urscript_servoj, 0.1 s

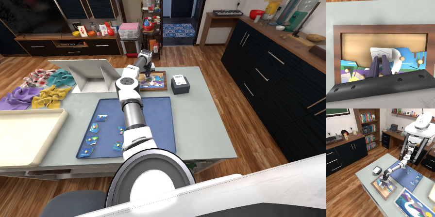R joints -14 89 100 38 94 64 -31, 1022 -50 51, 37 2 -93, 8 -100 0, 10. Torso joints 627. Base. Camera 243 -16 610, 59 -13 -80, -21 -98 0
servoj([-0.2511, 1.5566, 1.7443, 0.6679, 1.6325, 1.1190, -0.5408])
rq_move(231)
set_torso([0.627])
set_base([0.000, 0.000, 0.0000])

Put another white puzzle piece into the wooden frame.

servoj([-0.2524, 1.5564, 1.7435, 0.6682, 1.6317, 1.1182, -0.5351])
rq_move(254)
set_base([0.000, 0.000, -0.0002])
